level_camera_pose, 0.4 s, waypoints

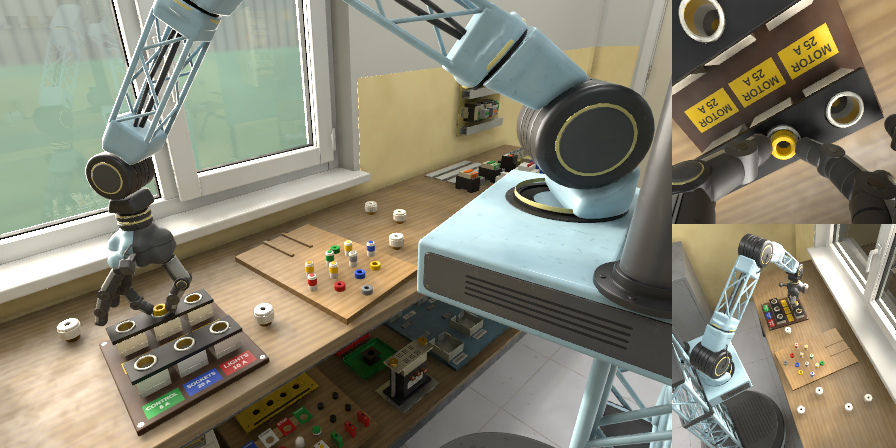R -383 467 678, 0 100 0, -99 0 -11, 20, tips 0 -23 175, 30 100 174, 0 20 177, -30 100 174. Camera 544, -2 41 91, 100 5 0
R404617420500600500401500489020t500500500i500500500m500500500r500500500

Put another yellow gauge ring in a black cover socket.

R404617420500600500401500488022t500499500m500501500
